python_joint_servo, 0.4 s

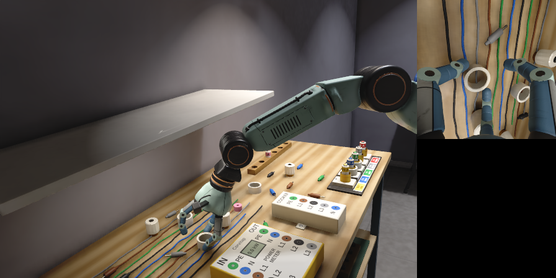R joints -37 40 66 -10 40 66, 571 428 34, 35 24 -90, 87 -45 21, 63, tips 0 -40 147, 34 20 147, -34 20 147. Torso joints 164. Base. Camera 95 958 514, 59 -75 -30, -80 -60 -9
arm.servo_j([-0.642, 0.703, 1.153, -0.182, 0.692, 1.158])
arm.gripper.move(0.063)
arm.move_thumb(0.000, -0.040, 0.147)
arm.move_index(0.034, 0.020, 0.147)
arm.move_middle(-0.034, 0.020, 0.147)
torso.move(0.164)
base.move(0.000, 0.000, 0.000)

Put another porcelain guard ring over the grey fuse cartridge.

arm.servo_j([-0.642, 0.703, 1.156, -0.182, 0.689, 1.158])
arm.gripper.move(0.051)
arm.move_thumb(0.000, -0.034, 0.147)
arm.move_index(0.029, 0.017, 0.147)
arm.move_middle(-0.029, 0.017, 0.147)
